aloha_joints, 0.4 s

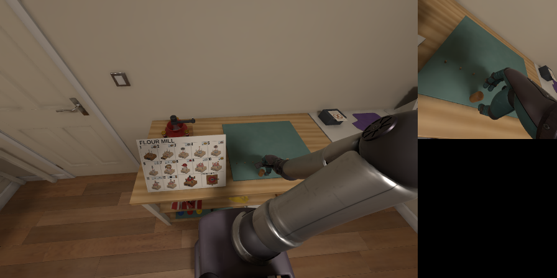R joints 71 22 30 139 -40 -13 8, 354 -179 90, 0 0 -100, 98 -22 0, 38, tips 14 20 125, 23 73 126, 6 73 125, -10 40 66, -21 39 59. Torso joints 726. Base. Camera 18 147 759, 65 -5 -76, -8 -100 0
[1.244, 0.386, 0.529, 2.423, -0.702, -0.225, 0.146, 0.40, 0.014, 0.020, 0.125, 0.023, 0.073, 0.126, 0.006, 0.073, 0.125, -0.010, 0.040, 0.066, -0.021, 0.039, 0.059, 0.726, 0.000, 0.000, 0.000]

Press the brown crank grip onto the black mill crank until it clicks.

[1.097, 0.469, 0.382, 2.413, -0.594, -0.315, 0.025, 0.40, 0.015, 0.020, 0.125, 0.023, 0.073, 0.126, 0.006, 0.074, 0.126, -0.010, 0.040, 0.066, -0.021, 0.039, 0.059, 0.726, 0.000, 0.000, 0.000]
